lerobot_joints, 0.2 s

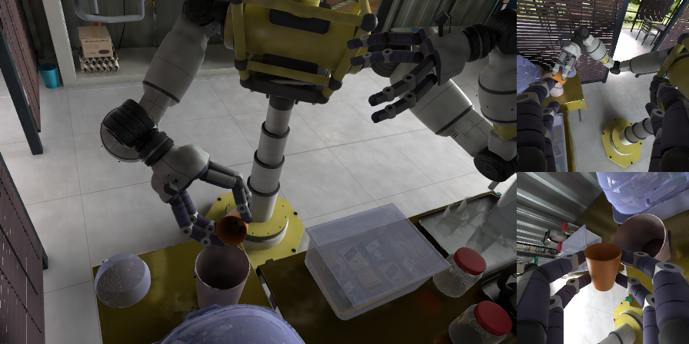R joints 45 15 -18 99 -107 94 -61, 763 -62 241, 15 80 -59, 36 -60 -72, 65, tips 29 -44 234, 29 46 234, -29 40 234, -29 -39 234. L joints 58 50 -8 131 -62 84 -81, 442 202 538, 13 -86 -49, -96 -23 15, 202, tips 29 117 235, 29 -117 234, -29 -117 234, -29 117 234. Torso joints 551. Camera 1330 -9 932, -74 -2 -67, -15 98 15
{"right_j1.pos": 44.7, "right_j2.pos": 15.0, "right_j3.pos": -17.7, "right_j4.pos": 98.9, "right_j5.pos": -107.0, "right_j6.pos": 93.7, "right_j7.pos": -61.1, "right_grip.pos": 32, "right_thumb_x.pos": 29.5, "right_thumb_y.pos": -43.9, "right_thumb_z.pos": 233.9, "right_index_x.pos": 29.5, "right_index_y.pos": 46.2, "right_index_z.pos": 234.2, "right_middle_x.pos": -29.5, "right_middle_y.pos": 39.6, "right_middle_z.pos": 234.3, "right_ring_x.pos": -29.5, "right_ring_y.pos": -38.8, "right_ring_z.pos": 234.1, "left_j1.pos": 58.3, "left_j2.pos": 49.7, "left_j3.pos": -7.7, "left_j4.pos": 131.4, "left_j5.pos": -62.0, "left_j6.pos": 84.0, "left_j7.pos": -80.5, "left_grip.pos": 100, "left_thumb_x.pos": 29.5, "left_thumb_y.pos": 116.9, "left_thumb_z.pos": 234.5, "left_index_x.pos": 29.5, "left_index_y.pos": -116.9, "left_index_z.pos": 234.5, "left_middle_x.pos": -29.5, "left_middle_y.pos": -116.9, "left_middle_z.pos": 234.5, "left_ring_x.pos": -29.5, "left_ring_y.pos": 116.9, "left_ring_z.pos": 234.5, "t1.pos": 550.9}

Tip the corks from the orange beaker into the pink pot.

{"right_j1.pos": 45.4, "right_j2.pos": 13.1, "right_j3.pos": -17.2, "right_j4.pos": 98.0, "right_j5.pos": -108.8, "right_j6.pos": 95.1, "right_j7.pos": -49.3, "right_grip.pos": 25, "right_thumb_x.pos": 29.5, "right_thumb_y.pos": -36.7, "right_thumb_z.pos": 232.2, "right_index_x.pos": 29.5, "right_index_y.pos": 35.1, "right_index_z.pos": 231.7, "right_middle_x.pos": -29.5, "right_middle_y.pos": 29.4, "right_middle_z.pos": 232.1, "right_ring_x.pos": -29.5, "right_ring_y.pos": -28.8, "right_ring_z.pos": 232.1, "left_j1.pos": 58.4, "left_j2.pos": 49.7, "left_j3.pos": -7.7, "left_j4.pos": 131.4, "left_j5.pos": -62.0, "left_j6.pos": 84.0, "left_j7.pos": -80.5, "left_grip.pos": 100, "left_thumb_x.pos": 29.5, "left_thumb_y.pos": 116.9, "left_thumb_z.pos": 234.5, "left_index_x.pos": 29.5, "left_index_y.pos": -116.9, "left_index_z.pos": 234.5, "left_middle_x.pos": -29.5, "left_middle_y.pos": -116.9, "left_middle_z.pos": 234.5, "left_ring_x.pos": -29.5, "left_ring_y.pos": 116.9, "left_ring_z.pos": 234.5, "t1.pos": 550.3}
